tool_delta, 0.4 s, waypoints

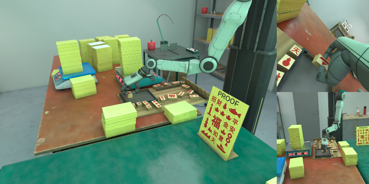R -87 598 1183, -21 97 15, -95 -16 -28, 12, tips 23 34 128, 24 78 131, 8 54 76, -13 52 68. Base. Camera 1439, -2 44 90, 100 4 0

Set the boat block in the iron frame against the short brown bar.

R443504516491501497488t501509496i502490495m500499501r500500500 B500500500
